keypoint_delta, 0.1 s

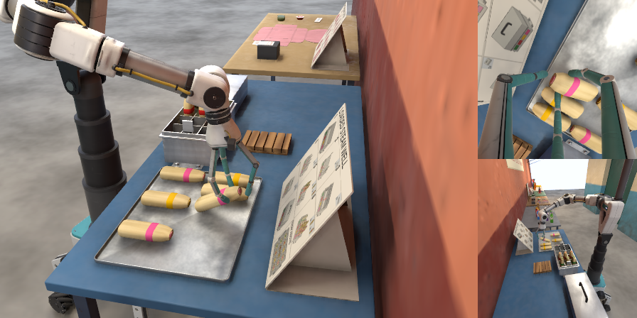R -16 619 931, 17 98 -5, -96 18 21, 50, tips 0 -30 199, 28 17 200, -28 17 200. Base. Camera 689, -1 49 87, 100 1 0

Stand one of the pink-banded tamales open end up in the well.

R472469506484502504513496498t500499500i494498499m506498498 B500500500
